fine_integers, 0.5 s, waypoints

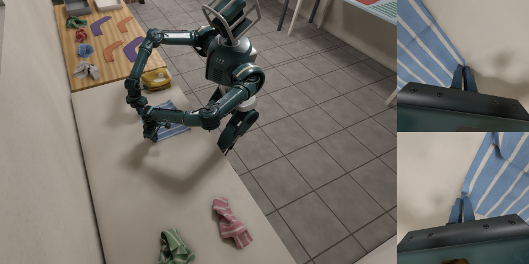R 548 -83 874, -3 3 -100, -68 73 5, 6. L 537 145 873, -3 -4 -100, 73 69 -5, 6. Base. Camera 682 944 1879, -29 -57 -77, -90 44 1
54821,-8252,87354,11380,-29062,-656,630,53678,14506,87344,-12356,-28685,744,629,0,0,0

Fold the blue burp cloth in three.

54500,-7972,87059,11382,-29070,-701,134,53293,14239,86957,-12366,-28682,739,138,-2,-10,0
